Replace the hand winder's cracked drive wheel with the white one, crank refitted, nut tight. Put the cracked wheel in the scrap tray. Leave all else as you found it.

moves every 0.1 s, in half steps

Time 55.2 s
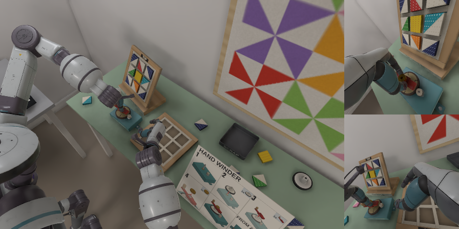C556 R468734393448557563577500564027t522525653i522591655m509555593e496727231 L423753440502600500539499408012t522464652i523420655m509444579e338658462

L501500497501470504500
hold
L502500499501498502500
hold
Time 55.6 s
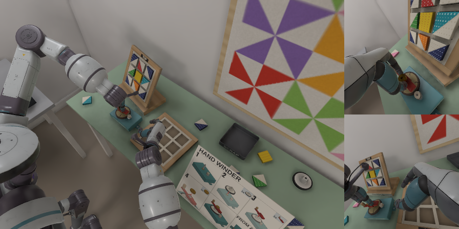C556 R467734393448557563577500564027t522525653i522591655m509555593e496727231 L423753439500600500551500414012t522464653i523420655m509444579e342657461

hold
R491504511499498498500 L502492499
R479508525499494498500 L502480499
R458516553497490499500 L498458501500504500500e479488498
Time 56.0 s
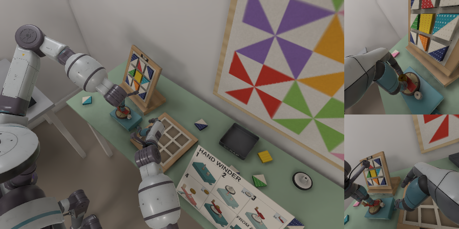C556 R465735396447558562576500565027t522525653i522591655m509555593e497728234 L423751439500600500551500414012t523464653i523420655m509444579e342656460

R436524578497486497500e523520602 L494440506500512500500e462484499
R421530596496482495500e523522627 L479442519500538500500e421490510
R414532602494482494500e515522636 L461456535500568500500e373510516
R417530599494484494500e507520632 L450470541500584500500e339538522
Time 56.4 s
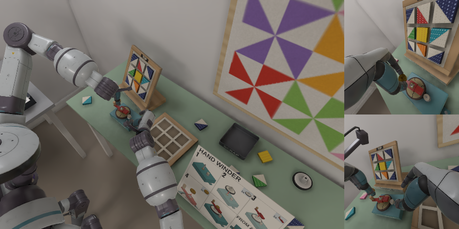C556 R450741414442561553567500574027t522525653i522591655m509555593e501732259 L420740443499600500526500403012t523464653i523420655m509444578e327655462

R423526591496484495500e500514621 L448476541499586498500e328560520
R440522571499488496500e495510594 L451476538499584498500e326580512
R460514548499492498500 L455474537499584498500e327598501
R479508525499496498500 L455478537499582498500e338612491
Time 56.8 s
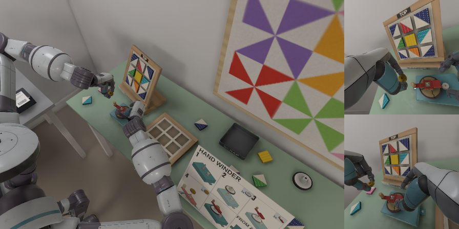C556 R437746429439564546560500580027t522525653i522591655m509555593e500734279 L409734451499600500465499406012t523464653i523420655m509444578e292670464

L455484537501580497500e359618483
R499500503 L455492537499578498500e378616477
L457496536499576498500e402612474
L459500536499574498500e422596472
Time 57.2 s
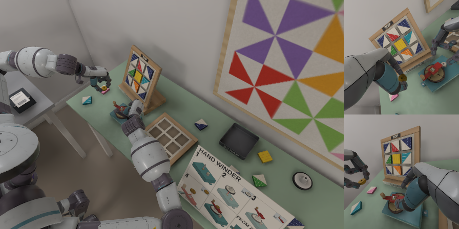C556 R436746431439564546560500580027t522525653i522591655m509555593e500734281 L400732459499600501420500440012t523464653i523420655m509444578e266693460

L461502537499572498500
L461500535497572499500
L464500532498566501500
L474500525498548501500
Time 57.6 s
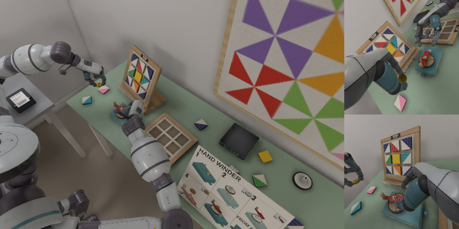C556 R436746431439564546560500580027t522525653i522591655m509555593e500734281 L392732466500600501401500487012t523464653i523420655m509444578e257705456

L486500515498530501500
L494502506498514501500
Lt500489497i502514496
L500500500500500500500
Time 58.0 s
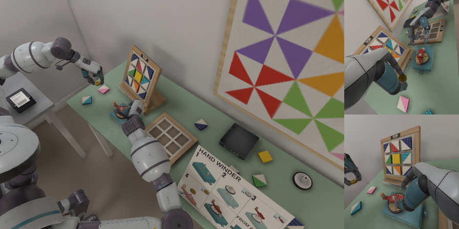C556 R436746431439564546560500580027t522525653i522591655m509555593e500734281 L390732468500600500400500500012t523464653i523420655m509444578e256706455

hold
R497504503
R490514507
R478528517500502500500t500502500i500498500
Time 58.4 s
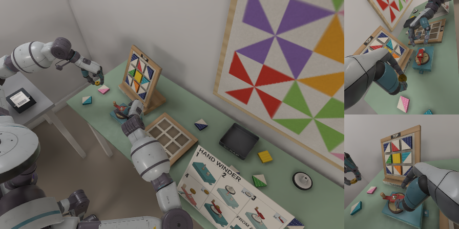C556 R435747431439564546560500580027t522525653i522591655m509555593e500735282 L390732468500600500400500500012t522465653i523421655m509444578e256706455

R465544530t500506500i501494500
R460550533500502500500t500505500i501491500
R466540527500502500500t499504500i500496500
R478522515t499504500i500496500
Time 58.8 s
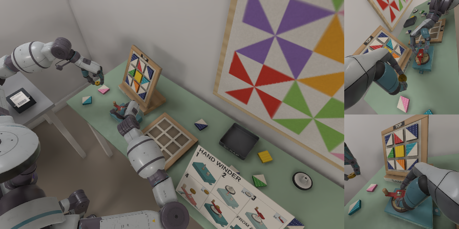C556 R428756437439564546561500580019t522530653i523584655m509555593e497744290 L390732468500600500400500500012t522465653i523421655m509444578e256706455

R491510505t500504500
R498502501t501500500i500499500e501496502
Rt501504499i501495499m500500499
Rt501510497i502489497m500499496
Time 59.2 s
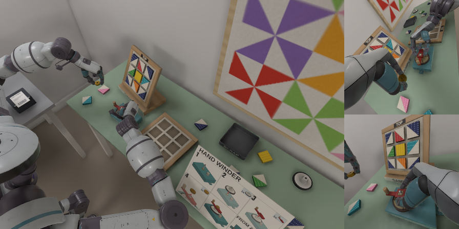C556 R427757438439564547561500579016t522532653i523583655m509555593e496744291 L390732468500600500400500500012t522465653i523421655m509444578e256706455

Rt501515496i502485496
Rm500500496
Rt501514496i502485496m500500496
Rt501514497m500500496
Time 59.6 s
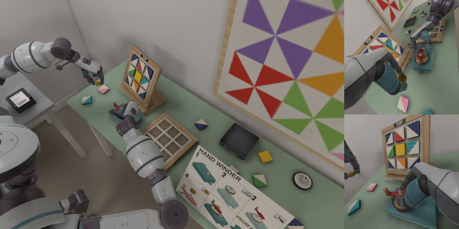C556 R427758438439564547561500579013t522535652i523581654m509554588e496744291 L390732468500600500400500500012t522465653i523421655m509444578e256706455

Rm500500496
Rm500500496
R500494500
R500480500m500500496
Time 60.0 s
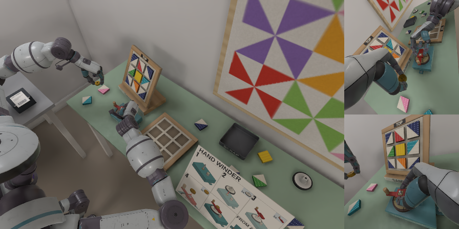C556 R427757438439564547561500579013t521534653i523581654m509554583e496744291 L390732468500600500400500500012t522465653i523421655m509444578e256706455

R499460498
R497438497500502500500e509464510
R482426483500512500500t502514496m500501498e508464512
R452422454500530500500e499478525
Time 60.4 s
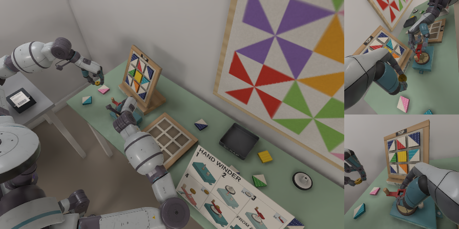C556 R426746437441564549564500577013t521534653i523581654m509555580e498738293 L390732468500600500400500500012t522465653i523421655m509444578e256706455

R429434434500546500500e490490549
R420462437500554500500e486468582
R419484448499558498500e478438618 L498500501
R424524471499558498500e453464646
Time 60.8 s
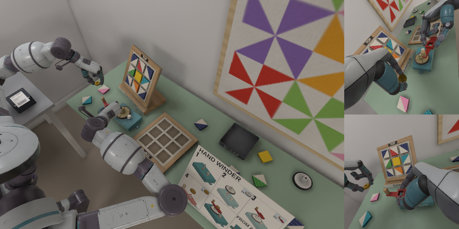C556 R411736425462564567587501549013t521534652i523581654m509555579e495732308 L390732467500600500400500500012t522465653i523421655m509444578e256706455

R429572499499556498500e422520660
R435606520498552501500e402562650
R442616530499548498500e397572628
R453614529499540498500e416538599
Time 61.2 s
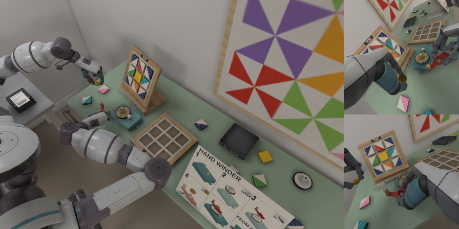C556 R399755428489564576599501514013t521534652i523581654m509555579e478741337 L390732468500600500400500500012t522465653i523421655m509444578e256706456

R465608523499528498500i502486497e443484578
R483584514499516498500t501506499i501493499e468480545
R495558504t500499500i500500499e482524510
R499530498496502501500i500500499e490536495
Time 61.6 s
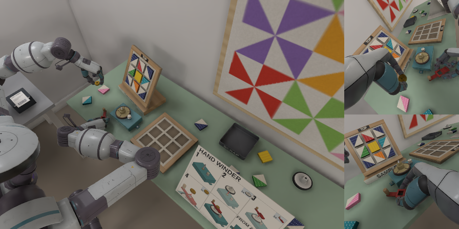C556 R394773431500563577600499500015t521533653i523582655m509555579e469742347 L390732468500600500400500500012t522465653i523421655m509444578e256706455

R501512497i500501500e496520495
Rt499500500i500501500
Rt499499500i500501500
Rt499494500i499505500m500500502
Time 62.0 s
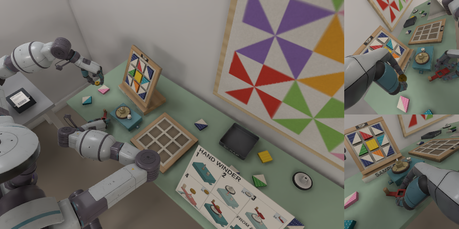C556 R395774431500564577600500500016t522532653i523584654m509555579e469744346 L390732468500600500400500500012t522465653i523421655m509444578e256706455

Rt499491500i499508500m500499507
Rt498490500m500498509
Rt498492500m500499509
R498492494t498494501m500500507e505466509
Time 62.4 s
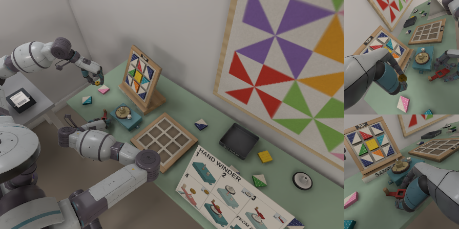C556 R395774431500564576600500500027t522524653i522591654m509553588e469744346 L390732468500600500400500500012t522465653i523421655m509444578e256706455

R499480482e512426517
R515456468500496500500t499499501m500501503e529426493
R540434459500492500500t500503500e554478446
R574426467498486501500t501504500e576510399
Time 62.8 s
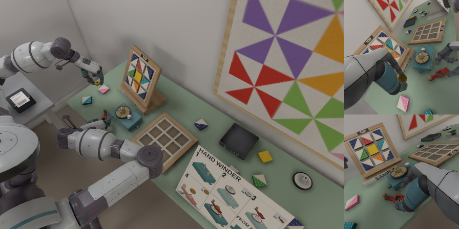C556 R398766425498564577600500503031t521521654i522592654m509554592e475733343 L390732468500600500400500500012t522465653i523421655m509444578e256706455

R605434487498480501500
R621442507500474500500e596456351
R625450518502472499500e586442346
R597480535502478499500t500504500i500498501e554466389
